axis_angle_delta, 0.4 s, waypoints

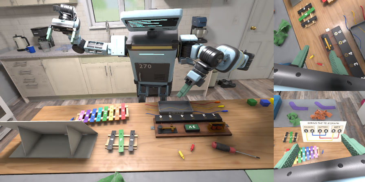R 404 -475 502, 78 8 -62, 26 -94 20, 110. L 513 176 263, 17 -50 -85, -82 41 -40, 54. Base. Camera 1089 74 637, -83 -17 -53, -17 98 -5

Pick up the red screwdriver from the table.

right position: 0.0 0.0 0.0
left position: 2.1 5.7 -3.6; rotation: 0.47 -0.35 -0.81 39.5
